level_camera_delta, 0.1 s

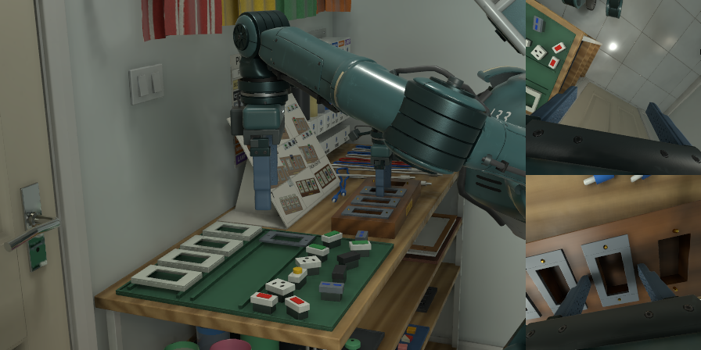R 299 523 1815, 0 100 0, 35 0 94, 76. L -2 274 963, 0 100 0, -9 0 -100, 110. Base. Camera 1396, -1 26 97, 100 3 0

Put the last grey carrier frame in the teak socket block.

R500488500 B500500500
